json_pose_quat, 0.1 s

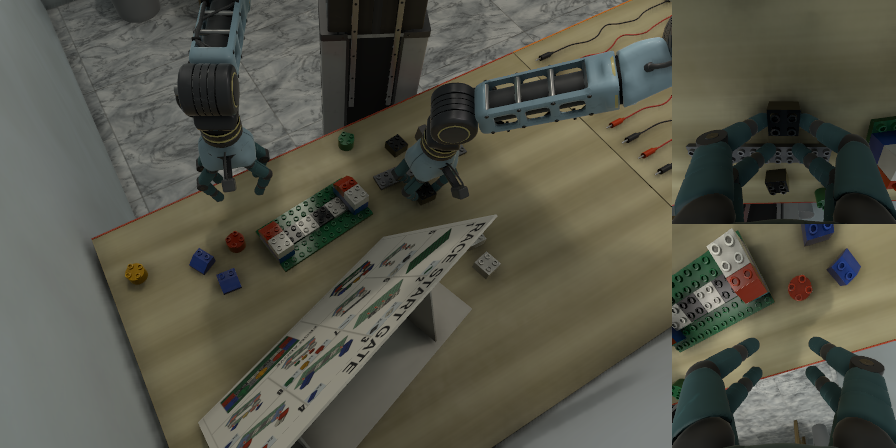R 241 -260 82, 0 0 -100, 12 -99 0, 50, tips 18 -33 131, 19 33 131, -19 33 131, -19 -33 131. L 219 62 22, -13 -5 -99, 39 -92 0, 27, tips 18 21 130, 19 -22 131, -19 -17 130, -19 17 129. Base. Camera 715 -125 792, -48 3 -88, 6 100 0
{"right": {"position": [0.241, -0.260, 0.082], "rotation": [0.000, 0.998, 0.062, 0.000], "gripper": 0.050, "thumb": [0.018, -0.033, 0.131], "index": [0.019, 0.033, 0.131], "middle": [-0.019, 0.033, 0.131], "ring": [-0.019, -0.033, 0.131]}, "left": {"position": [0.219, 0.062, 0.022], "rotation": [0.014, 0.978, 0.198, -0.068], "gripper": 0.027, "thumb": [0.018, 0.021, 0.130], "index": [0.019, -0.022, 0.131], "middle": [-0.019, -0.017, 0.130], "ring": [-0.019, 0.017, 0.129]}, "base": [0.000, 0.000, 0.000]}

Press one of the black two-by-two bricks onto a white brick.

{"right": {"index": [0.019, 0.034, 0.131], "middle": [-0.019, 0.032, 0.131]}, "left": {"position": [0.219, 0.061, 0.027], "gripper": 0.010, "thumb": [0.018, -0.005, 0.118], "index": [0.019, 0.016, 0.110], "middle": [-0.019, 0.016, 0.110], "ring": [-0.019, -0.016, 0.110]}}
